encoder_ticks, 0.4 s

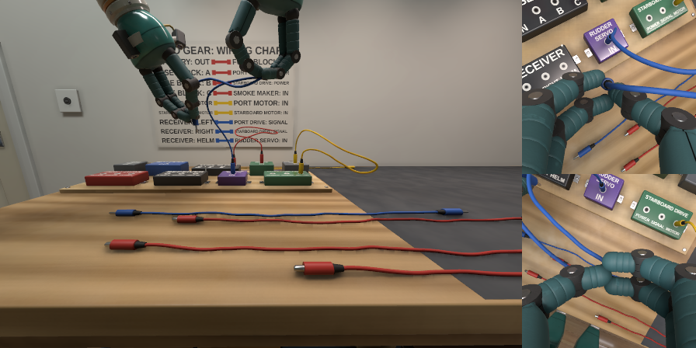R joints 146 52 -91 99 110 -74 140, 502 0 214, 26 16 -95, 46 -89 -2, 0, tips 0 -7 130, 12 3 131, -12 3 131. L joints 112 77 -65 110 -79 69 -61, 540 135 167, 30 -39 -87, -55 -82 18, 0, tips 0 8 145, 12 -12 147, -12 -3 144. Torso joints 396. Base. Head 0 13. Camera 190 0 125, 98 0 -22, 0 -100 0
3707,2643,1007,3180,3304,1206,3636,0,0,-7,130,12,3,131,-12,3,131,3318,2929,1309,3296,1155,2838,1353,0,0,8,145,12,-12,147,-12,-3,144,396,0,0,2048,2048,2191

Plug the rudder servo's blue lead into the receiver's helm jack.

3669,2544,979,3079,3293,1230,3581,0,0,-2,127,12,-1,129,-12,0,129,3290,2916,1274,3247,1101,2848,1338,0,0,0,141,12,0,142,-12,-1,144,397,0,0,2048,2048,2191
